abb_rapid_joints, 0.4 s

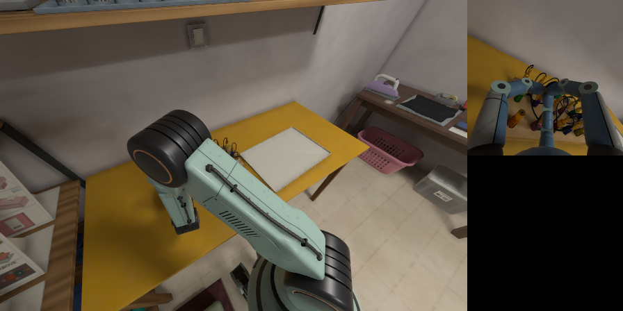R joints -32 43 129 -132 87 -100, 513 126 158, 96 -28 -8, -27 -96 10, 4, tips 0 -11 132, 8 7 132, -4 8 131. Torso joints 266. Base. Head -34 49. Camera 38 166 713, 55 -37 -75, -56 -83 0
MoveAbsJ [-31.6,42.6,128.6,-132.5,87.2,-99.9], vmax, fine, tool0;
g_MoveTo 4.1;
Set_thumb [0.0,-10.8,131.7];
Set_index [8.0,6.9,131.7];
Set_middle [-4.1,7.8,131.4];
Set_torso [266.5];
Set_base [0.0,0.0,0.0];
Set_head [-34.1,48.8];

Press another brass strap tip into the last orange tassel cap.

MoveAbsJ [-31.6,42.5,128.6,-132.5,87.1,-99.8], vmax, fine, tool0;
g_MoveTo 0.0;
Set_thumb [0.0,-0.7,125.7];
Set_index [-2.9,-1.3,122.7];
Set_middle [3.1,-1.3,122.3];
Set_base [-0.1,0.1,0.0];
Set_head [-34.0,48.8];
